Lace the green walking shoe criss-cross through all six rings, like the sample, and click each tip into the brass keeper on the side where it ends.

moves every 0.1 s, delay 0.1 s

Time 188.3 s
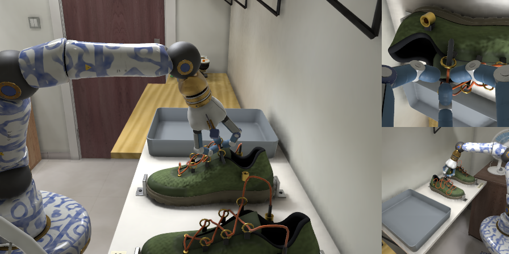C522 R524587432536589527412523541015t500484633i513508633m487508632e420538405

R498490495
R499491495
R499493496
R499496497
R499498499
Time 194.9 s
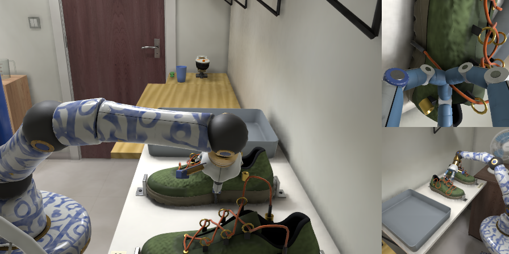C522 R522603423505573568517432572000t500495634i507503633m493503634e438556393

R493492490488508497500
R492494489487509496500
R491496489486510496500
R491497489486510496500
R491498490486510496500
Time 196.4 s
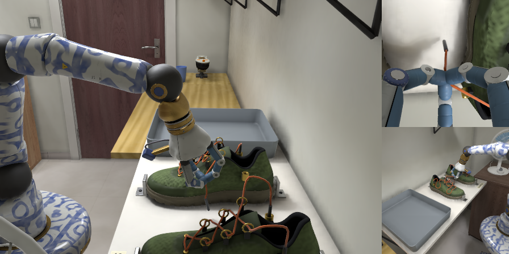C522 R514600410535593512542473587000t500495634i507503633m493503634e412532415

hold
hold
hold
hold
hold
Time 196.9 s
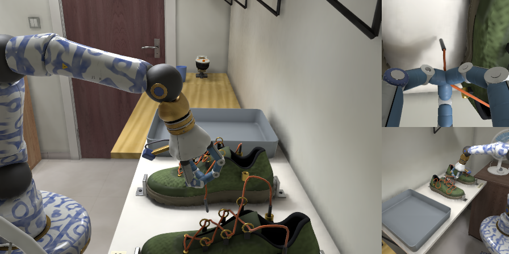C522 R514600410535593512542473587000t500495634i507503633m493503634e412532415

R495500499500500501500
R489500499499501502500
R481500498499502502500
R475500497500502502500
R471500496500502502500
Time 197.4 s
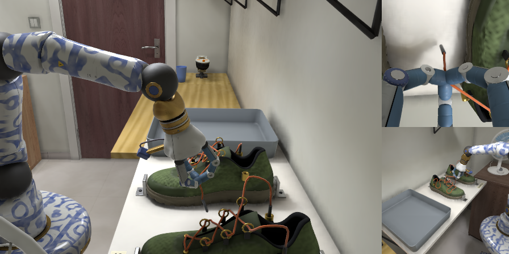C522 R508600410533594511544475586000t500496634i507503633m493503634e407529419

R468500495499502503500
R467500495499503503500
R468500495500503503500
R470500496500502503500
R474500497500502502500
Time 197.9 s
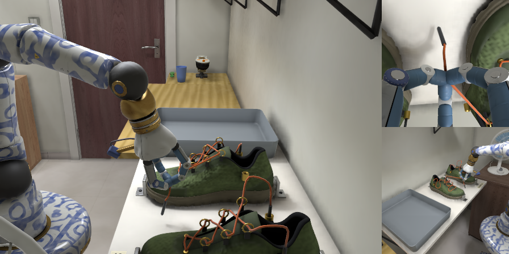C522 R490600407529595508549477584000t500496634i506504633m493503634e397526431

R478500497500502502500
R482499497500502503500
R488500497499502503500
R492500498
R496500500500501501500
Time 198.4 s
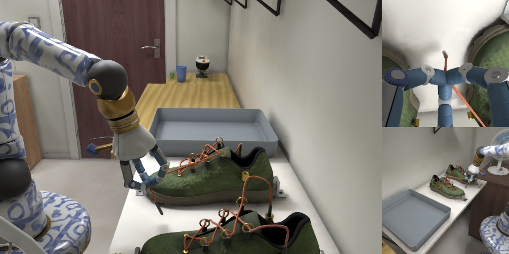C522 R482600406527596507553480583000t500496634i506504633m493503634e393526437

R498499500
hold
hold
hold
hold
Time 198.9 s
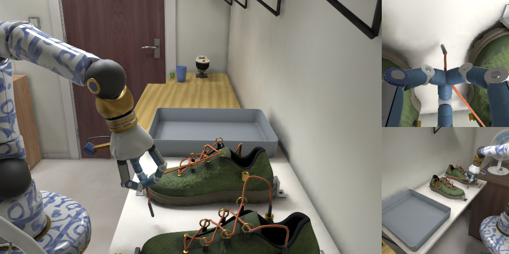C522 R481599406526596507553480582000t500496634i506504633m493503634e393526438

hold
hold
hold
R497502499499494501500
R495504498497488503500
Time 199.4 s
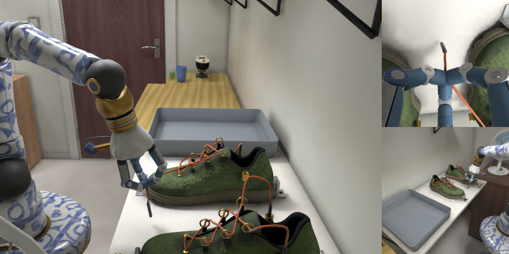C522 R481600406525596507551481584000t500496634i506504633m493503634e393526437

R495507498496484503500
R495510499495482503500
R497510499496483503500
R500508500496486503500
R504508501498492502500
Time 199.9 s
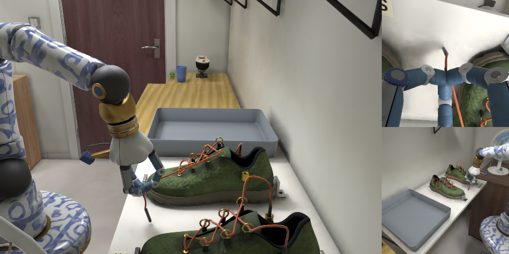C522 R480604405518598506525490596000t500496634i506504633m493503634e395526434

R508509502
R512512503500499500500
R515514504
R516515505
R517515505
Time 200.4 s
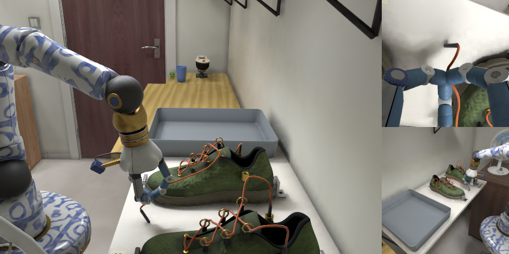C522 R486611407517598506522490597000t500496634i506503633m493503634e400527427

R517515505
R517515505500500499500e513505482
R517514505
R516513504
R513511504
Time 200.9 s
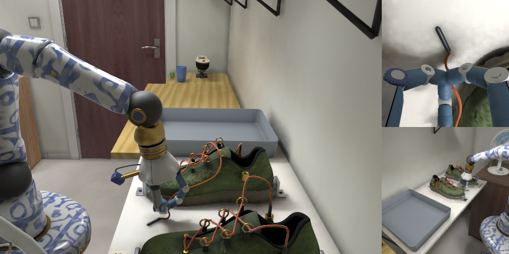C522 R494619410517598506522490597000t500496634i506503633m493503634e408530418

R509508503
R504504501
hold
hold
hold
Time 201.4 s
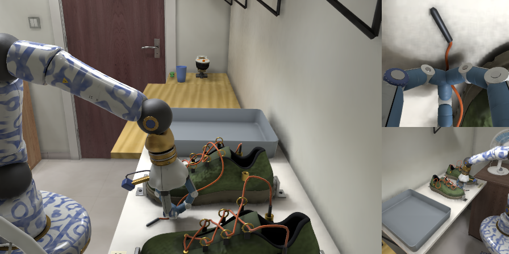C522 R498622411517598506522490597000t500496634i506503633m493503634e411531416

hold
Rt500511490i484491486m516491485
Rt500501495i494497494m506497493
Rt500491499i505503499m495503498
Rt500489500i508505500m493505500
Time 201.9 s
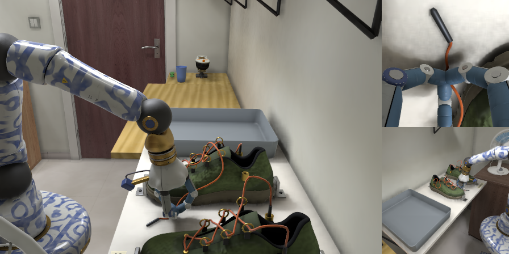C522 R498622411517598506522490597000t500493632i507503632m492503632e411531416

Rt500489501i508507501m492506501
Rt500495500i505504501m495504501
Ri502501500m498501500
Rt500501500i500499500
R500498500t500501500m501500500
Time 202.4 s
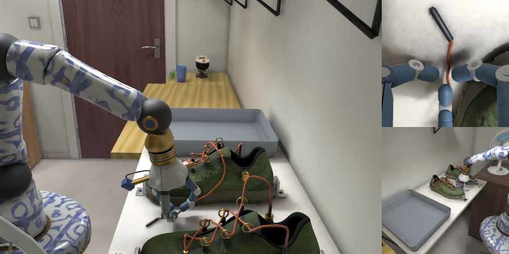C522 R498622411517598506522490597018t500483633i515508632m485508633e411531416

R499496500i499500500
R496494499
R491494497
R488497496
R487500496
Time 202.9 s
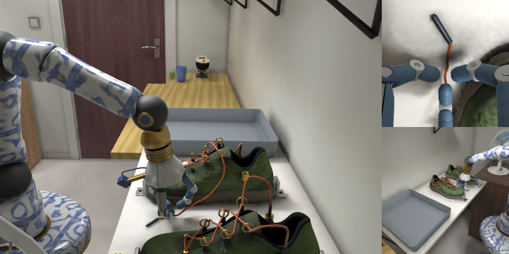C522 R494619410518598506522490597017t500484633i514508632m486508633e407530419

R489501497
R492501498
R496500499
hold
hold
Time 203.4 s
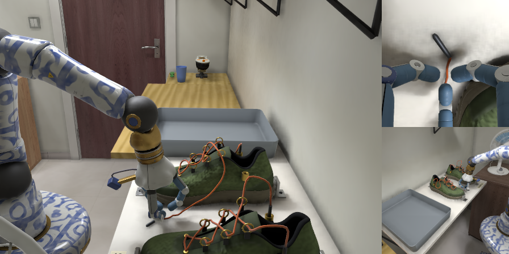C522 R491620409518598506522490597017t500484633i514508632m486508633e405529421

R498504501500499500500
R496508503500498500500
R496511503500498500500
R497512502500498500500
R499510501500498500500
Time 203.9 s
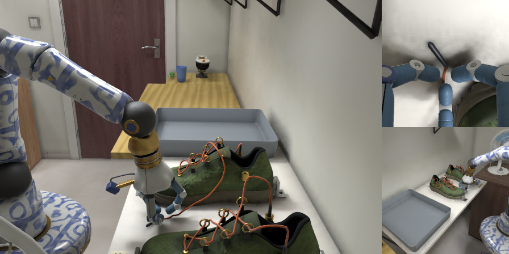C522 R489625410517598506519490598017t500484633i514508632m486508633e405529420

R500506501499498500500
R500503500
hold
R500502500
Rt500502501i499499501m502498500
Rt500504501i497498501m504497500
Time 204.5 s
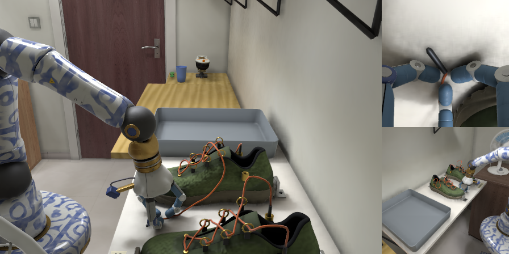C522 R489625410517598506518491598015t500485632i513508632m486508633e406529420

Rm504497500
Rt500504501i497497501m505498500
Rt500504501i497497501m505498500
Rt500504501i497497501m505498500
Rt500504500i496498500m504497500
